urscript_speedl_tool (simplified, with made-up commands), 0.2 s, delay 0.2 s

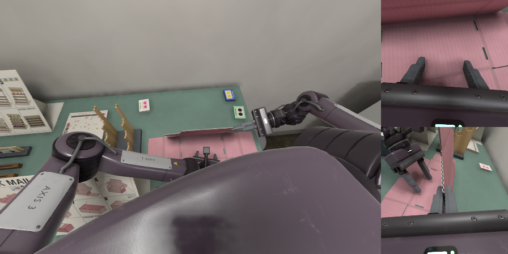R 194 555 311, -93 34 -11, -24 -37 90, 2. L 71 676 238, 12 70 70, 98 0 -17, 70. Base. Head -26 60. Camera 1514, 0 87 50, 100 0 0

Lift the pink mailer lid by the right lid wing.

right: speedl(in_tool([-0.011, 0.139, -0.001, 0.05, 0.07, 0.98]), a=5)
right: rq_move(252)
left: speedl(in_tool([0.000, 0.000, 0.000, 0.00, 0.00, 0.00]), a=5)
left: rq_move(93)
set_base([0.000, 0.000, 0.00])
set_head([0.00, 0.00])
